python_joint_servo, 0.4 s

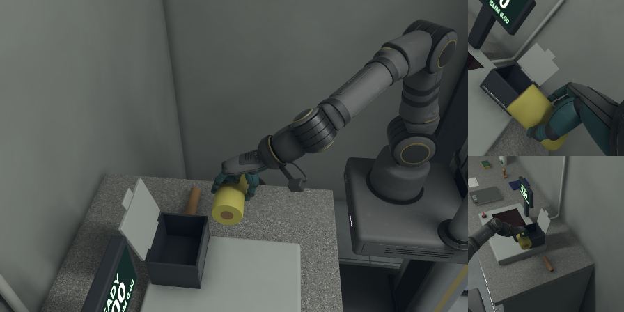R joints 1 5 45 103 -52 45 71, 469 251 187, 21 0 -98, 98 0 21, 36, tips 14 8 105, 13 75 107, 5 38 53. Torso joints 535. Camera 396 796 802, 9 -72 -68, -99 -11 -1
arm.servo_j([0.024, 0.083, 0.787, 1.803, -0.900, 0.792, 1.233])
arm.gripper.move(0.036)
arm.move_thumb(0.014, 0.008, 0.105)
arm.move_index(0.013, 0.075, 0.107)
arm.move_middle(0.005, 0.038, 0.053)
torso.move(0.535)

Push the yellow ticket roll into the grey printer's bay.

arm.servo_j([-0.256, 0.658, 0.761, 1.070, -1.044, 1.137, 1.045])
arm.gripper.move(0.021)
arm.move_thumb(0.015, 0.039, 0.099)
arm.move_index(0.015, 0.044, 0.103)
